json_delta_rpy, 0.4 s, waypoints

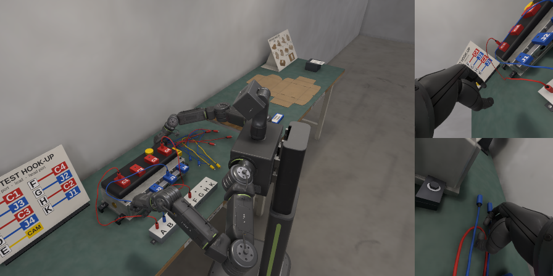R 656 -202 3, 0 0 -100, 70 71 0, 9, tips 14 24 90, 15 54 92, 6 36 62, -8 34 55, -18 33 50. L 380 429 236, 30 11 -95, -92 29 -26, 14, tips 12 -21 104, 13 -59 105, 5 -36 62, -8 -34 56, -18 -33 50. Base. Camera -135 1075 1137, 29 -76 -58, -93 -36 1

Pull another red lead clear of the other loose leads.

{"right": {"position": {"x": 0.4, "y": -0.3, "z": -8.7}, "rotation": {"roll": 0.0, "pitch": -0.1, "yaw": -0.1}, "thumb": {"thumb_x": 0.1, "thumb_y": -0.1, "thumb_z": 0.0}, "index": {"index_x": 0.0, "index_y": -0.1, "index_z": 0.0}, "middle": {"middle_x": 0.0, "middle_y": -0.2, "middle_z": -0.5}, "ring": {"ring_x": -0.1, "ring_y": 0.3, "ring_z": -0.8}, "little": {"little_x": 0.3, "little_y": -0.1, "little_z": -0.2}}, "left": {"position": {"x": 0.0, "y": -0.1, "z": 0.0}, "rotation": {"roll": 0.1, "pitch": -0.1, "yaw": 0.0}, "thumb": {"thumb_x": -0.7, "thumb_y": 0.3, "thumb_z": 0.0}, "index": {"index_x": 0.3, "index_y": -0.2, "index_z": 0.1}, "middle": {"middle_x": 0.0, "middle_y": -0.2, "middle_z": -0.1}, "ring": {"ring_x": 0.0, "ring_y": 0.1, "ring_z": 0.0}, "little": {"little_x": 0.0, "little_y": -0.1, "little_z": -0.5}}, "base": {"forward": 0.2, "left": 0.1, "turn_left": 0.0}}
